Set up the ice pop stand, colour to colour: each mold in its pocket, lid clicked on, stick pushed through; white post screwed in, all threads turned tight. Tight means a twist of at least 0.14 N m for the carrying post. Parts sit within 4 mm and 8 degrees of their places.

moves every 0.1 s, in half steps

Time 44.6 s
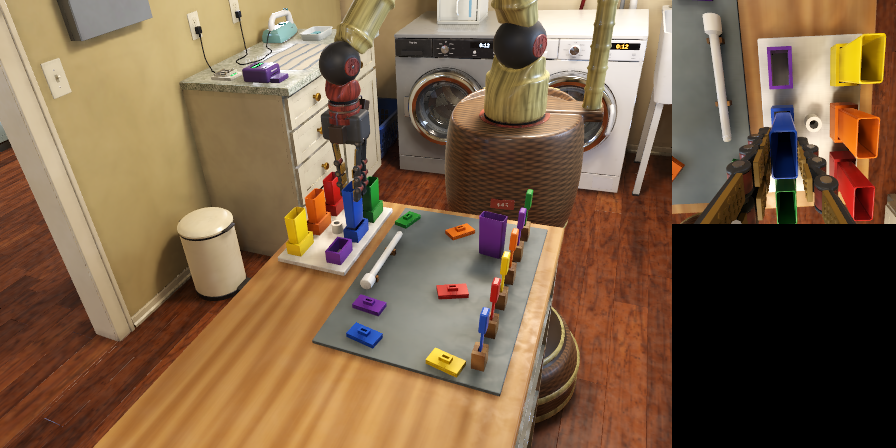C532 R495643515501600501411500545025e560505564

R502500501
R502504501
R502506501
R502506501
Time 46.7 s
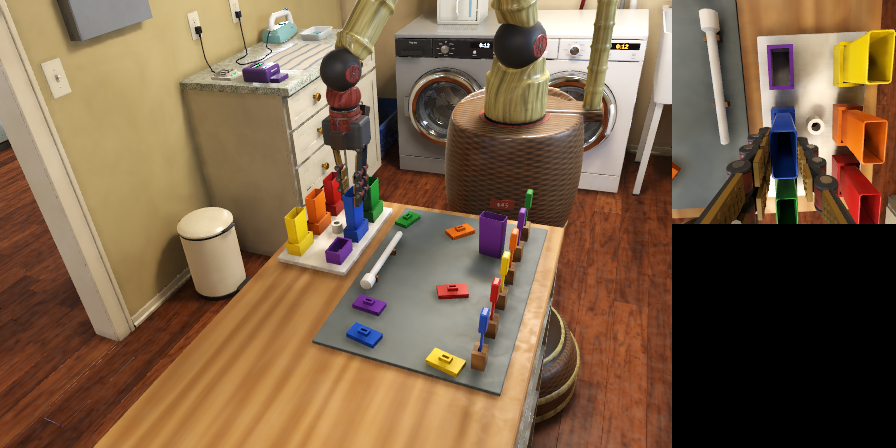C532 R496646515501600501410500544025e558506563

R502506501
R502506501
R504506501
R502508501
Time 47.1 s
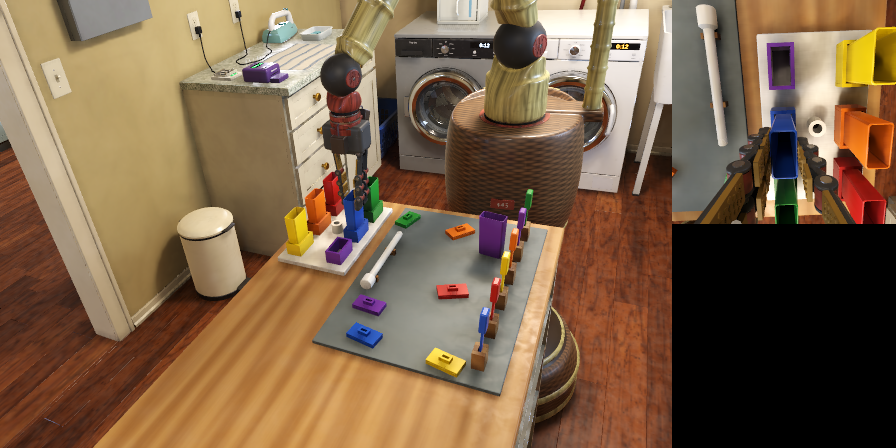C532 R496648515501600501410500544025e557507562

R502508501
R502508501
R502506501
R502504501
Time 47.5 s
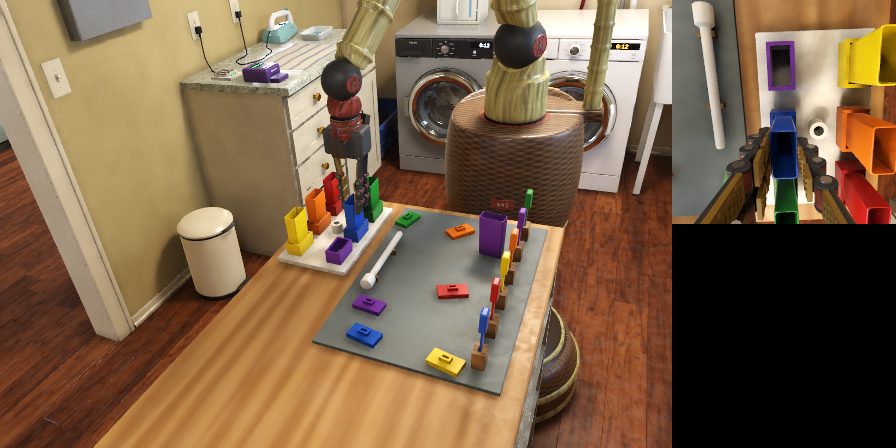C532 R496651515501600501410500544025e556508561

hold
hold
R504498501500500500516
hold
hold
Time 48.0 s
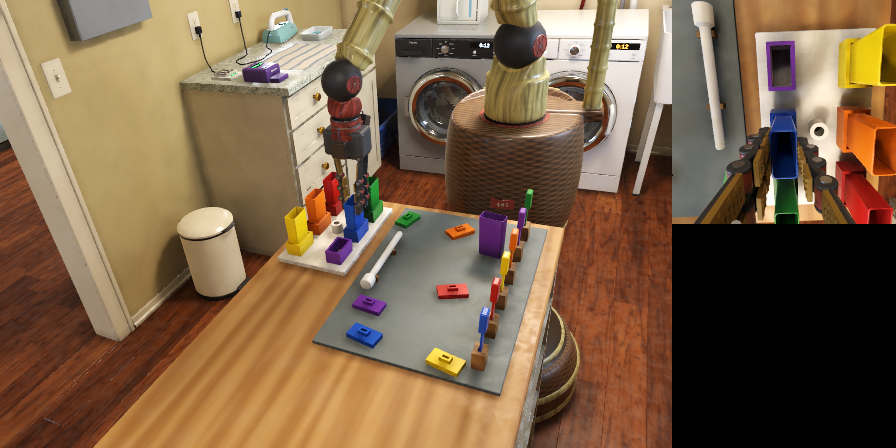C532 R496651515501600501410500544027e556509561

hold
hold
hold
hold
hold
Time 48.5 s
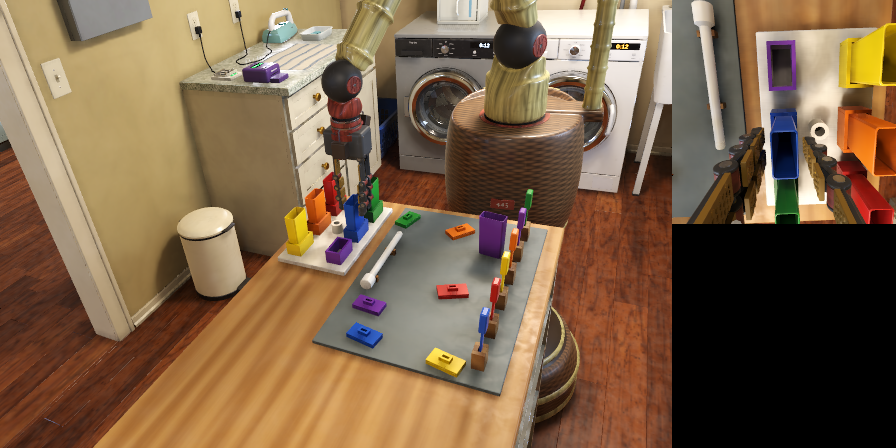C532 R496651515501600501410500544042e556509561

R502478501
R502442501
R523422494500490500500
R569434478500470500500
